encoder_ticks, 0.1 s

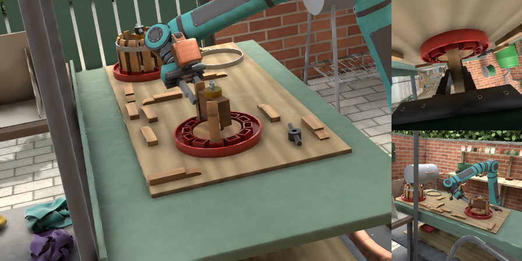R joints 4 15 96 48 107 -127, 685 113 96, -44 75 -49, -86 -51 0, 25. Base. Camera 520 1639 711, 11 -90 -42, -99 -6 -12
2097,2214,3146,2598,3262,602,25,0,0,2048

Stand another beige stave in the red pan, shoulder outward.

2097,2215,3145,2598,3262,602,0,0,0,2048
